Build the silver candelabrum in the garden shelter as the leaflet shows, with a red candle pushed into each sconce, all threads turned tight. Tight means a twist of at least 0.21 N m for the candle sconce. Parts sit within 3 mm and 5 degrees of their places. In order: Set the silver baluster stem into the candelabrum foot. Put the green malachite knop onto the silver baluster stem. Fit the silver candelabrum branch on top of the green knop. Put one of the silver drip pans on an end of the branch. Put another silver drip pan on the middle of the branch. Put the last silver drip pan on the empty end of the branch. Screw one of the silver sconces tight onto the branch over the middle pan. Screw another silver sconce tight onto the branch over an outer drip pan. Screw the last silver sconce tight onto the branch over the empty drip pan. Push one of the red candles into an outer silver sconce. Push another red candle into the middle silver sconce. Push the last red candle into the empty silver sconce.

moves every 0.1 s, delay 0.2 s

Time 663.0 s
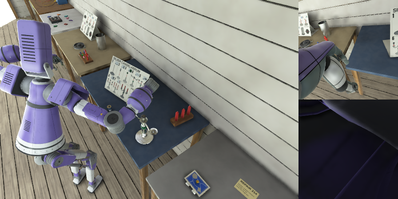C544 R475708443500600500402500518027t515526625i524567625m507567626r490540566e455676388 L318695548533594489465501406037t515489624i515418625m506456574r490460566e227652492

R500500500500525500500t503527490i499488496m499487495r500500497e491504484
R499500500500542500500r500500497
R499499500500552500500t501519495i499491498m500490497r500500497
R499499501500555500500t501519494r500500497
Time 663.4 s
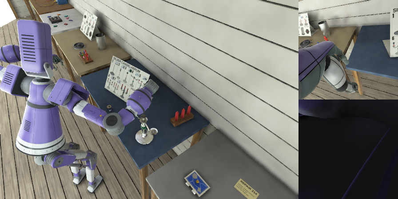C544 R475708443500600500407500536023t515528624i524566625m506566625r490540563e453677385 L318695548533594489465501406037t515489624i515418625m506456574r490460566e228652492

R500499501500555500500t502522493i498490497m500488496r500500497e468515468
R500499500501556499500t503525491i498489496m499487495r500501497
R500500500501554499500t503527490i498488496
R500500500501556500500r500501498
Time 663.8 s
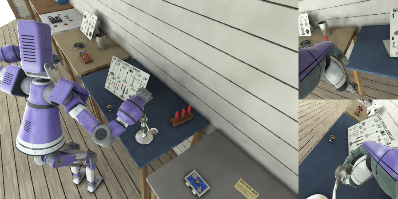C544 R475708443500600499462501592023t515528624i524565625m507566625r490540560e441684371 L318695547533594489465501406037t515489624i515418625m506456574r490460566e228652492

R501499500501556500500r500501498e477496483
R501499500501555500500
R500500500501555501500e500500500
R500499500501556500500
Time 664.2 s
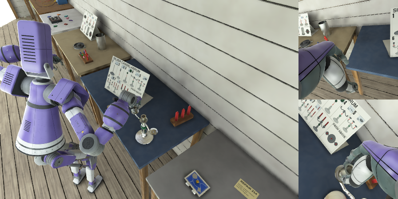C544 R475708443501600499542501591022t515528624i524565625m506566625r490542557e429686362 L317695547533594489465501406037t515489624i515418625m506456574r490460566e228652492

R501499500500556500500
R501499500500556500500
R501500500500553500500
R501499499500548500500
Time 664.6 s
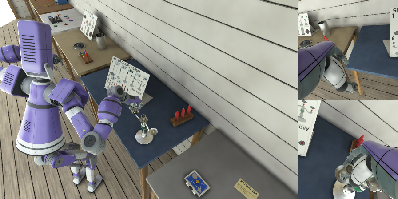C544 R475709443500600500595500532022t516529624i524566625m506566625r490542556e434683365 L318695547533594489465501406037t515489624i515418625m506456574r490460566e228652492

R501499499500530500500
R500499499499511500500
hold
R500500499
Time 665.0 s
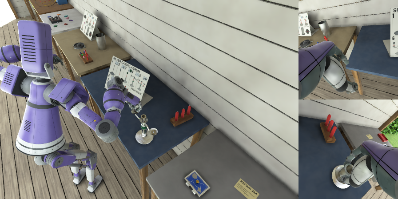C544 R475708443500600500595500468022t516528624i524565625m506566625r490542556e447678377 L318695548533594489465501406037t515489624i515418625m506456574r490460566e228652492

Rt501520494i498491498m500490497r500501500
R500500500500499501500t500507498i499497499m500497499
R500500499500494501500t500499500i500501500m500501500r500499500e496498494
R500500499501475501500t500499500r500499500
R500500499500456500500t500499500i500502500m500502500
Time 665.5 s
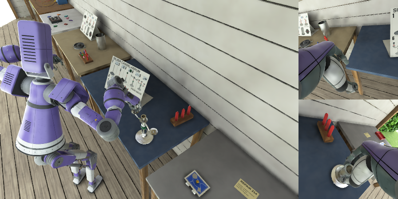C544 R475708443500600499594500466023t516528624i524566625m506566625r490543556e448677378 L318695548533594489465501406037t515489624i515418625m506456574r490460566e228652492

R500500499500446500500t499499500i500503500m500503500e460518466
R500500500500443500500t499495500i500506500m500506500r500500502
R500499500501443500500t499492500i500508500m500507500r500499505
R500499500502444500500t499494500i500505500r500499505
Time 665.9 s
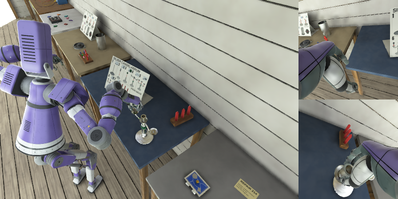C544 R475709443499600498598501519028t516525624i524569625m506568625r490542556e437682367 L318695547533594489465501406037t515489624i515418625m506456574r490460566e228652492

R501499500502443500500t500497500m501503500r500499506
R501500500502443500500r500499505
R501500501501445500500
R501500501501444500500r500500502e526492518
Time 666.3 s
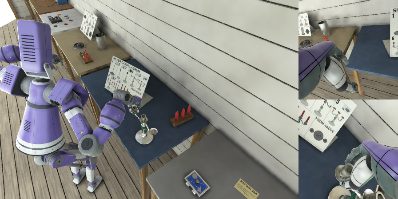C544 R475708443500600498551502586042t515518624i524575625m506575625r490541562e429687363 L317695547533594489465501406037t515489624i515418625m506456574r490460566e228652492

R500499501501444500500
R500500500500446500500
R501500500500445500500
R501500501500445500500
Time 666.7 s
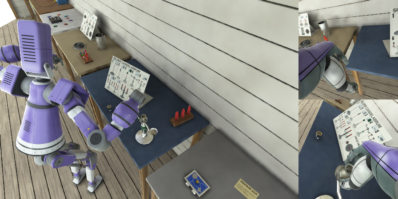C544 R475708443500600500470500595042t515518624i524575625m507576625r490540566e439685370 L318695547533594489465501406037t515489624i515418625m506456574r490460566e228652492

R500500501499446500500
R500500500499451500500
R500500500499468500500
hold
